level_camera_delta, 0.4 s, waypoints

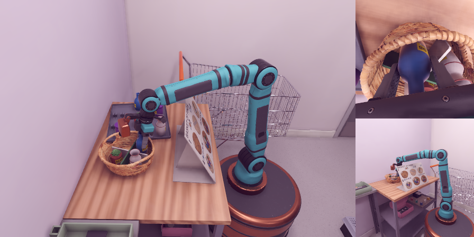R -150 748 855, -19 98 -9, 45 0 -90, 53. Base. Camera 1692, 2 58 82, 100 -3 0

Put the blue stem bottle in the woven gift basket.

R500526500500500500495 B500500500
